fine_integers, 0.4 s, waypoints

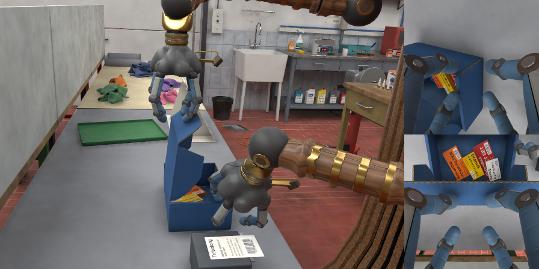R 716 30 285, 1 0 -100, 70 72 0, 63, tips 0 -41 178, 42 0 179, 0 41 178, -41 0 179. L 573 182 81, 7 -58 -81, -68 56 -47, 64, tips 0 42 179, 41 0 179, 1 -42 179, -41 0 179. Base. Camera 782 987 558, -14 -93 -33, -99 13 6
71628,2952,28533,11788,29051,25,6269,0,-4100,17818,4168,-25,17866,-30,4129,17844,-4132,-14,17851,57335,18183,8102,10783,-26339,8908,6432,0,4170,17851,4134,6,17863,104,-4221,17861,-4118,-13,17875,0,0,0

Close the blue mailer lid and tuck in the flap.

65850,2857,25689,11808,29131,-16,6376,0,-4160,17829,4195,20,17869,-30,4140,17838,-4143,-14,17846,57327,18170,7706,10820,-26330,8685,6269,0,4161,17852,4173,6,17876,-372,-4110,17882,-4179,-13,17865,1,-3,-2
